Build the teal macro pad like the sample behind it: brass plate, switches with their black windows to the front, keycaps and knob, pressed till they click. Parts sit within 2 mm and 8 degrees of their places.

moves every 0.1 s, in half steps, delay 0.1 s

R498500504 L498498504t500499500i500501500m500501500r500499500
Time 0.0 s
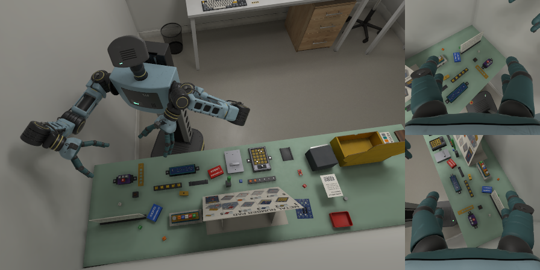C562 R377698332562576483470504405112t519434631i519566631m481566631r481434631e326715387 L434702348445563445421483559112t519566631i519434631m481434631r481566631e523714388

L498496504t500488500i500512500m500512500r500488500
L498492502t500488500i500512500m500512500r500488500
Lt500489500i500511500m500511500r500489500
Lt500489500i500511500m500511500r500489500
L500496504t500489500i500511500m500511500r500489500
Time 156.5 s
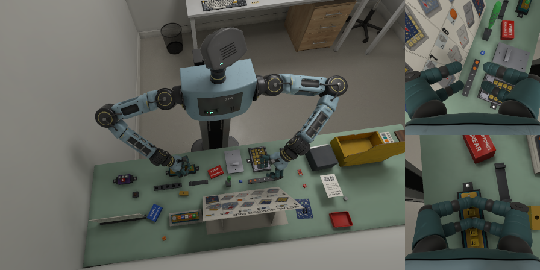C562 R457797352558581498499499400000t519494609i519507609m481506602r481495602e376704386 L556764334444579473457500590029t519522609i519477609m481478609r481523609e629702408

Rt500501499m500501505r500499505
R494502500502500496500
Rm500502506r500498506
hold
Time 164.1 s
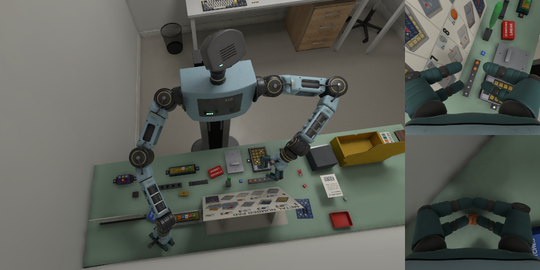C562 R423800258473589463420500559000t519494607i519506607m481513608r481487608e411721344 L556765333444579474457500590029t519522609i519477609m481478609r481523609e629702409

R510402556500440500500t500500501i500499500m500498499r500501499
R517414583500428500500i500500501m500499500r500501500
R522440603500422500500t500499500i500501500
R524466613500420500500
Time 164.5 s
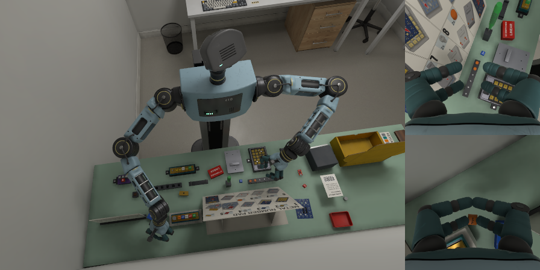C562 R426785271490589455402500522000t519493608i519507608m481514609r481486609e393713355 L556764333444579473457500590029t519522609i519477609m481478609r481523609e629702409

R526488617502418500500t500501499i500499499 L500500502
R526498615502418498500t500502499i500497498m500496498r500504498
R526504611502418498500t500504498i500494497m500493496r500507496
R526506609502418498500t500502499i500497498m500496497r500504497
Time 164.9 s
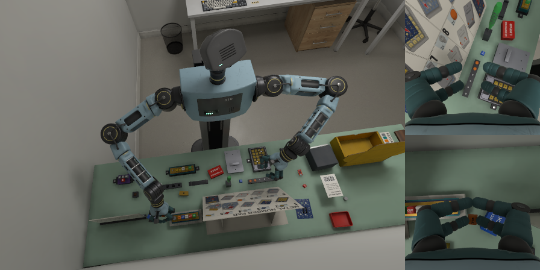C562 R429785287508589455402499482000t519494608i519506607m481513609r481487608e383708369 L556765333444579474457500590029t519522609i519477609m481478609r481523609e629702409

R524506605500418500500t500500501i500501500m500499499r500501499
R524506603500418500500i500501500
R524506603500418498500
R526506605502418498500i500499500
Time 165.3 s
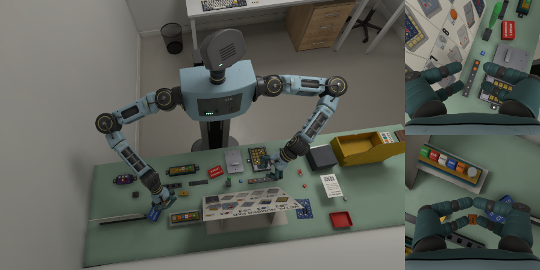C562 R434786306528589465423499436000t519494609i519508608m481514609r481487608e378704379 L556765333445579474457500590029t519522609i519477609m481478609r481523609e629702409

R526506605502418498500t500502498i500496498m500496497r500504498
R526506607500418498500t500503497i500494496m500493496r500506496
R528506609500418498500t500502498i500496497m500496497r500504497
R528508613500418500500t500499500i500501500m500499500r500501500
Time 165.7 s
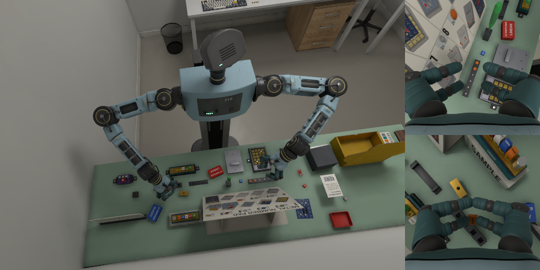C562 R439787323541589480458499409000t519494608i519506607m481511607r481489606e376700386 L556765333445579474457500590029t519522609i519477609m481478609r481523609e629702409

R532508619502418500500t500501500i500499500
R533510625502418500500t500501500m500501501r500499501
R533516625502424498500t500503501i500497501m500497502r500503502
R530524615502432498500t500502501i500497501
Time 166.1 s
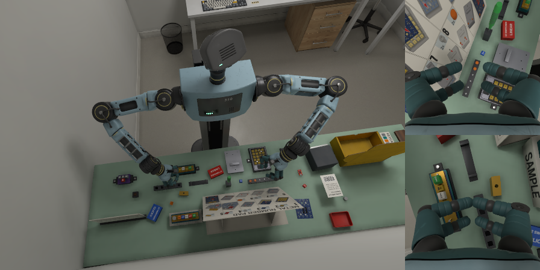C562 R443789340545589498496499400000t519494609i519507609m481511608r481489608e375699390 L556765333445579473457500590029t519522609i519477609m481478609r481523609e629702409

R523534589502450500500m500496501r500504501
R516538559500468500500m500495500r500505500
R507530530t500501498i500498498m500499499r500501499
Rt500503497i500497497m500498498r500502498
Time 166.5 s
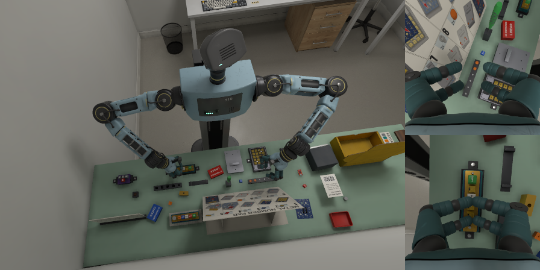C562 R446794352545589508518499402000t519494610i519507610m481507609r481493609e375700389 L556765333445579473457500590029t519522609i519477609m481478609r481523609e629702408

hold
Rt500503498
hold
Rt500502499
hold
Rt500501499
R502500500i500498498
hold
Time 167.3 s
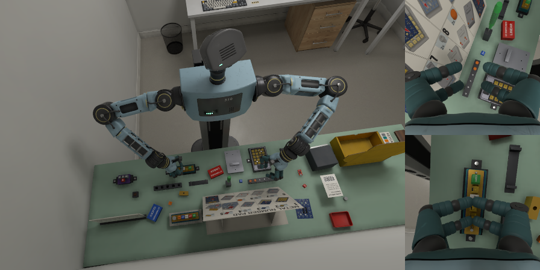C562 R446795352545589508519500402000t519494609i519507609m481507608r481493608e375700389 L556765333445579473457500590029t519522609i519477609m481478609r481523609e629702409

hold
hold
R500486502t500501499r500501500
R500470502t500496499i500503499m500503500r500497500
R500450502t500488500i500511500m500509501r500490501
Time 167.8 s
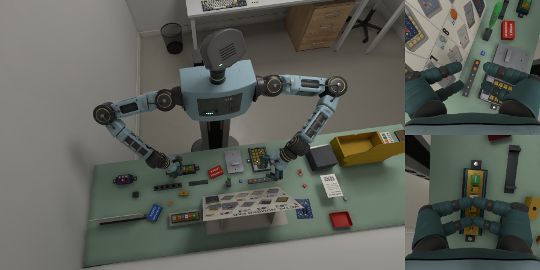C562 R446793352544589508519500402000t519493609i519507609m481507608r481493608e375700389 L556765333445579473457500590029t519522609i519477609m481478609r481523609e629702409

R500438502t500483500i500516500m500514501r500486501
R500450502
Rt500493500i500508500
Rt500499500
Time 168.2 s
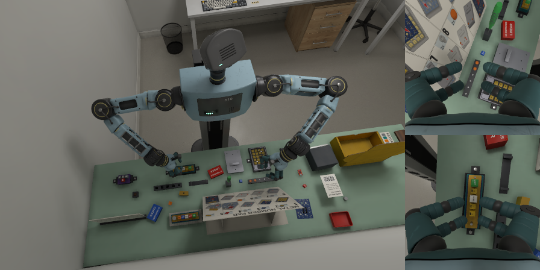C562 R446786352544589508519499402027t519477609i519521609m481519609r481481609e375696393 L556765333445579473457500590029t519522609i519477609m481478609r481523609e629702409

Ri500501500
Rr500499500
hold
R502498502502502498500i500499500
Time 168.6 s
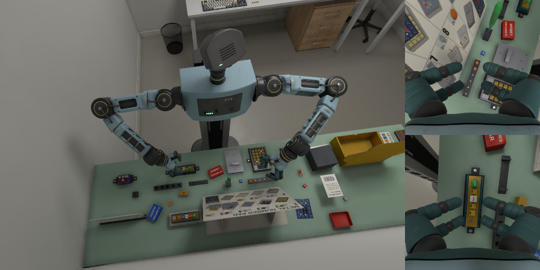C562 R446785352545589508519500402029t519477609i519523609m481521609r481479609e375696393 L556765333445579473457500590029t519522609i519477609m481478609r481523609e629702408

R510494498504508494500t500501500
R526488489507522486500
R545480476513540476500
R564468458521560467500
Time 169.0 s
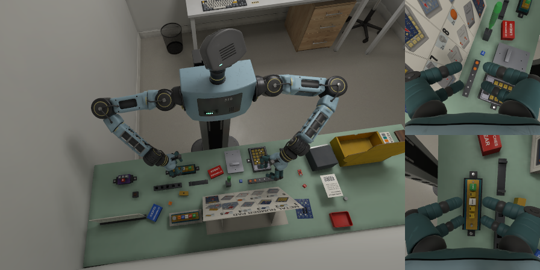C562 R451783350553585506505504400027t519478609i519522609m481521609r481478609e375697392 L556765333445579473457500590029t519522609i519477609m481478609r481523609e629702409

R576454439532580455500
R581442417542600444500
R578430391554618434500
R563424366567634424500
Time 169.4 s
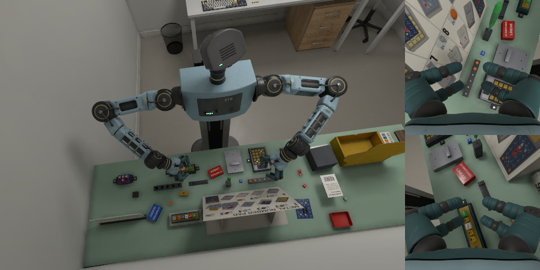C562 R463775338572569492464527411027t519478609i519522609m481521609r481478609e375699389 L556765333445579473457500590029t519522609i519477609m481478609r481523609e629702409

R538426343581648417500
R506438326593658409500
R471458321604666404500
R436490330612672400500
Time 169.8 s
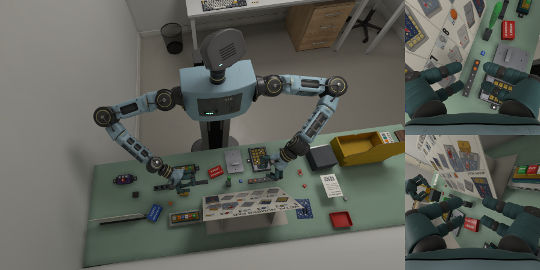C562 R466763307574544448448585497027t519478609i519522609m481521609r481478609e377703383 L556765333445579473457500590029t519522609i519477609m481478609r481523609e629702409

R409524353618676400500
R392558388622678400500
R386590436622678406500e518524459
R391610484619676414500
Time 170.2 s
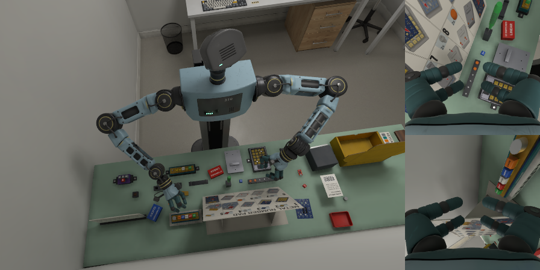C562 R451770289541554427521573566027t519478609i519522609m481521609r481478609e379708377 L556765333445579473457500590029t519522609i519477609m481478609r481523609e629702409

R405614527615670428500
R422604557610662442500
R447584582604650456500
R470562597597634468500
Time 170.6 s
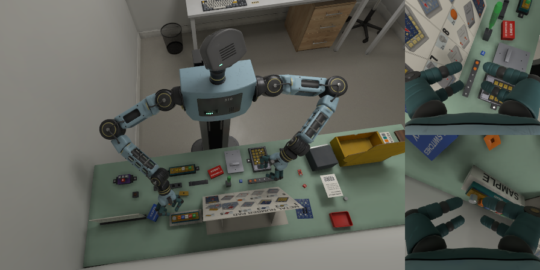C562 R436788295507587451592513536027t519478609i519522609m481521609r481478609e382711372 L556765333445579473457500590029t519522609i519477609m481478609r481523609e629702409

R492540604589616477500
R504520600581596485500
R509502580568576491500
R503484540546554496500
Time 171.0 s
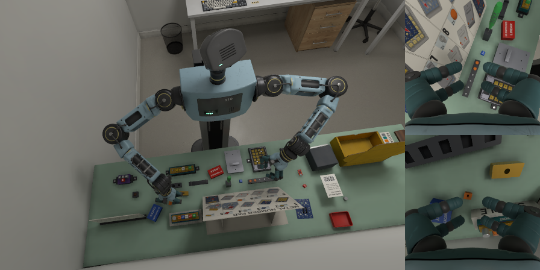C562 R435794312501600497597498476027t519478609i519522609m481521609r481478609e385714367 L556765333445579473457500590029t519522609i519477609m481478609r481523609e629702409

R490476500522532499500
R487480481506514500500
R489488484
hold
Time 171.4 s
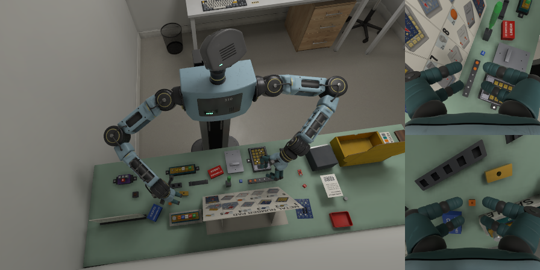C562 R434791310501600502594500467027t519478609i519522609m481521609r481478609e386714366 L556765333445579473457500590029t519522609i519477609m481478609r481523609e629702409

hold
hold
R500520502498500502500
R500542504498498502500
R500560504
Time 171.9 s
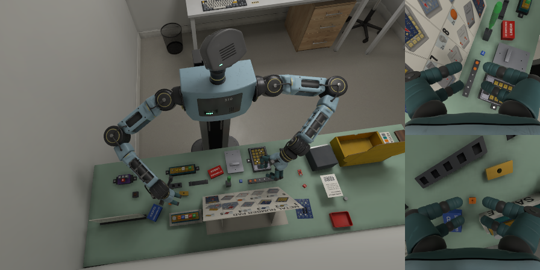C562 R434792310501600502594500467027t519478609i519522609m481521609r481478609e386715365 L556765333445579473457500590029t519522609i519477609m481478609r481523609e629702409

R500566504
R498560502
R500552502
R500538502
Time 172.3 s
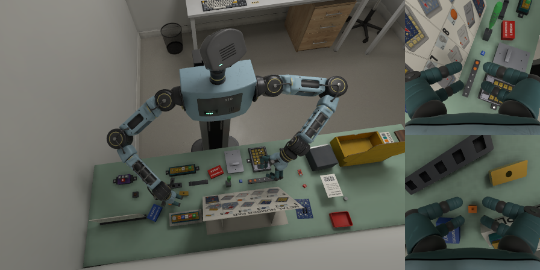C562 R433803310500600502595500468027t519478609i519522609m481521609r481478609e389719364 L556765333445579473457500590029t519522609i519477609m481478609r481523609e629702409

R500530502
R500520502
R500514502
hold
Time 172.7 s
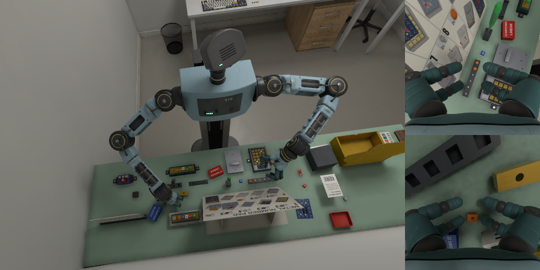C562 R434808310500600501595500468027t519478609i519522609m481521609r481478609e390721364 L556765333445579473457500590029t519522609i519477609m481478609r481523609e629702409

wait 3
R500500502
R500502502
hold
hold
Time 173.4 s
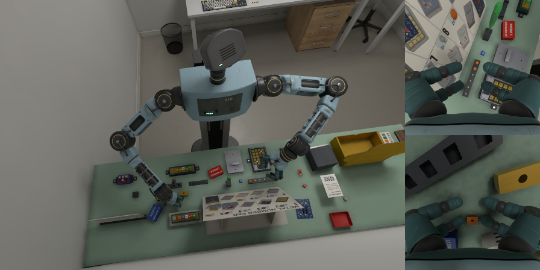C562 R434808310500600501595500468027t519478609i519522609m481521609r481478609e390721364 L556765333445579473457500590029t519522609i519477609m481478609r481523609e629702409

Rt500505500i500495500m500495500r500505500
hold
Rt500505500i500495500m500495500r500505500
Rt500505500i500495500m500495500r500505500
Rt500505500i500495500m500495500r500505500
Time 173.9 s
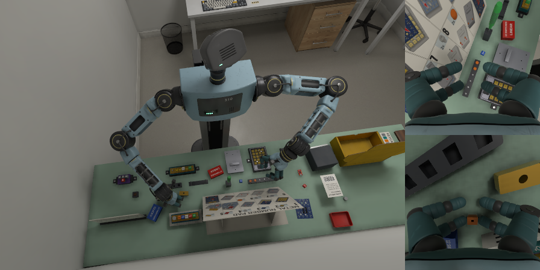C562 R434808310500600501595500468016t519485609i519516609m481516609r481484609e390721364 L556765333445579473457500590029t519522609i519477609m481478609r481523609e629702409

Rt500505500i500495500m500501500r500499500
Rt500505500i500495500m500501500r500499500
Rt500505500i500495500
Rt500505500i500495500
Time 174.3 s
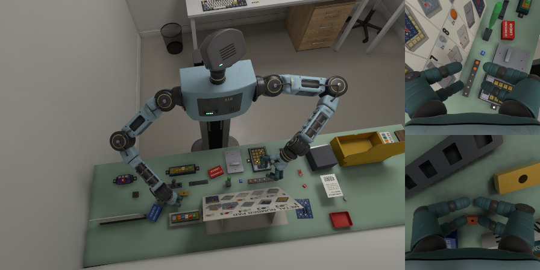C562 R434808310500600501595500468003t519491609i519510609m481516609r481484609e390721364 L556765333445579473457500590029t519522609i519477609m481478609r481523609e629702409

Rt500505500i500495500
Ri500495500
Rt500500499i500499499m500498499r500502499
Ri500499498m500497499r500503499
Rt500501498i500498497m500496498r500504498
Rt500503497i500495496m500494496r500506496
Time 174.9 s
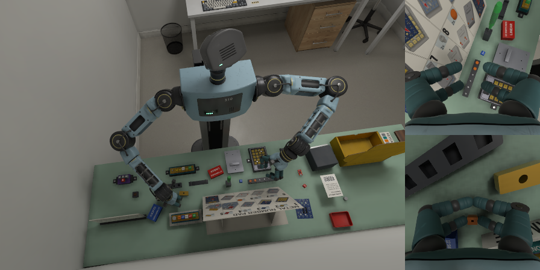C562 R434808310500600501595500468000t519494608i519506608m481515608r481485608e390721364 L556765333445579473457500590029t519522609i519477609m481478609r481523609e629702409

Rt500504497i500495496m500493496r500507496
Ri500495496r500507496
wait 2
R498488502t500501499i500497498m500496498r500504498
R498474502502502500500t500499500i500501500m500499499r500501499
R496452506510506496500
R491436514520512493500
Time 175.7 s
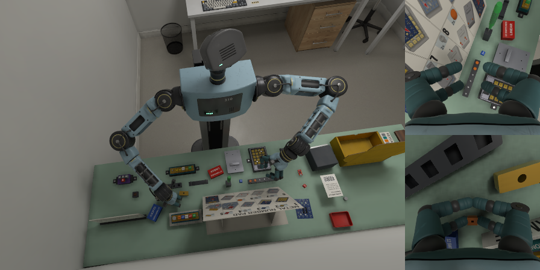C562 R433805310500600503594500467000t519493608i519507608m481515608r481484609e389720364 L556765333445579473457500590029t519522609i519477609m481478609r481523609e629702409

R483426531535520485500m500498499r500502499
R474426551545526480500t500502499i500497498m500496498r500505498
R463438571553530474500t500504498i500494496m500493496r500507496
R457454582555532470500
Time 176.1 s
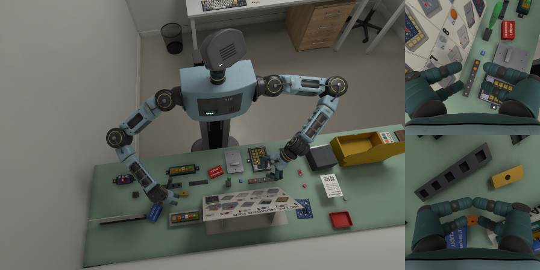C562 R431795316509598520590500457000t519494608i519507608m481515608r481485608e386715367 L556765333445579473457500590029t519522609i519477609m481478609r481523609e629702409

R453470590557534466500t500501500i500499500m500498499r500502499
R453482592557534462500t500499500i500501500r500501499
R452490594556534458500t500499500i500501500
R450494596554534456500m500498499
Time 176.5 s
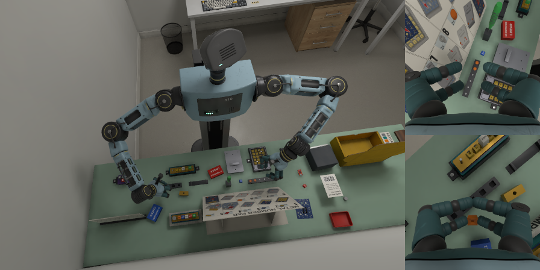C562 R424790331532584544581500441000t519494608i519507608m481515608r481485609e382713373 L556765333445579473457500590029t519522609i519477609m481478609r481523609e629702409

R448500598552536454500t500501500i500498499m500497499r500503499
R448506598548534454500t500503498i500495497m500494497r500506497
R453520592540532457500t500504498i500494497m500493496r500507496
R459534581531526463500t500502499i500497498m500496497r500505497
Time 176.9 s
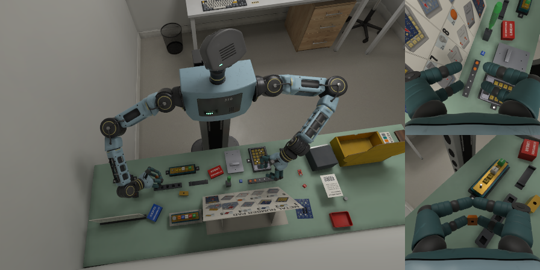C562 R416790346560557556568500427000t519494608i519507607m481514608r481485608e380713378 L556765333445579473457500590029t519522609i519477609m481478609r481523609e629702409

R470546559523520473500t500500501i500500501m500499499r500501499
R483548537515512481500t500499500i500501500e521546485
R491542520508506490500
R498532510r500502499
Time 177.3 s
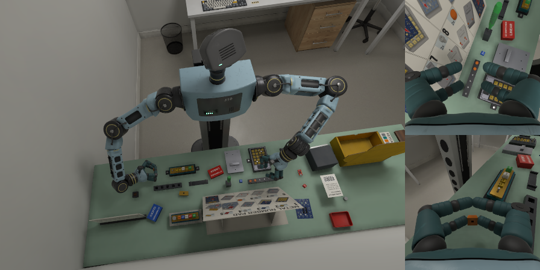C562 R412796356574539554559500419000t519493609i519507608m481515609r481484609e383720377 L556765333445579473457500590029t519522609i519477609m481478609r481523609e629702409

R500522504t500502499i500498499m500497498r500503498
R502516502t500504498i500495497m500494497r500506497
R500510502i500494497m500493496r500507496
R500508502t500501500i500499500m500498499r500502499
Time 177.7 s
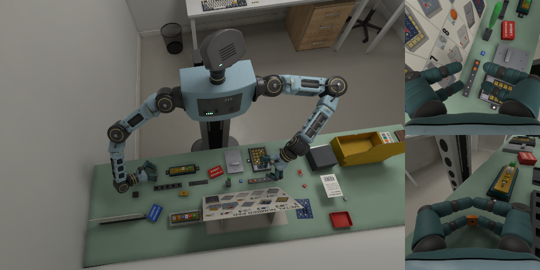C562 R411800356575538555559500419000t519495608i519506607m481514608r481485608e384723376 L556765333445579473457500590029t519522609i519477609m481478609r481523609e629702409

Rt500500501m500499499
R498502500t500499500i500501500
hold
Rt500500499m500498499
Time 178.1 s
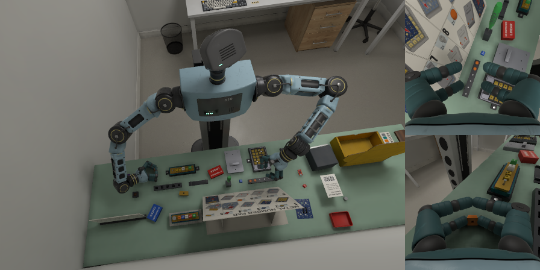C562 R411801356575538555559500419000t519493609i519508608m481515608r481485608e385724375 L556765333445579473457500590029t519522609i519477609m481478609r481523609e629702409

R498498500t500502499i500498499m500497499r500503499
Rt500503498i500495497m500494497r500506497
Rt500504498i500494496m500493496r500507496
Rt500501500i500499499m500498499r500502499
Rt500500501m500499499r500501499
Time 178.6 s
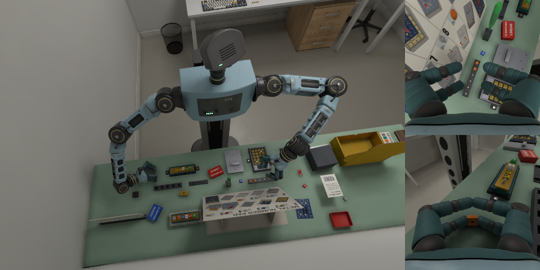C562 R411801356575538555559500419000t519493608i519507608m481515609r481485609e385724375 L556765333445579473457500590029t519522609i519477609m481478609r481523609e629702409

Rt500499500
R500500502t500500499i500499500
R500502502
R498502500
Rt500501500
R498500498
R498500500
